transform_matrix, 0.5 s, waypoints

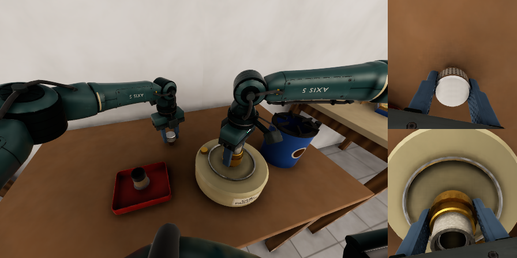R 381 -171 106, -1 0 -100, -63 78 1, 57. L 563 14 39, 0 0 -100, 40 -91 0, 41. Base. Head -9 39. Camera 114 -13 441, 77 -12 -63, -15 -99 0
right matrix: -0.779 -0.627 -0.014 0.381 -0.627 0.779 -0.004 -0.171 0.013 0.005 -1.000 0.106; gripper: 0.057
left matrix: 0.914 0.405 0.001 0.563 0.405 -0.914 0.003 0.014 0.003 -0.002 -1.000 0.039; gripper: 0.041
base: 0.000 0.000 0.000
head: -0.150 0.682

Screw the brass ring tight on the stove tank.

right matrix: -0.937 0.349 0.009 0.383 0.349 0.937 -0.007 -0.169 -0.011 -0.004 -1.000 0.107; gripper: 0.047
left matrix: 0.917 0.400 0.003 0.564 0.400 -0.917 0.005 0.014 0.004 -0.003 -1.000 0.039; gripper: 0.031
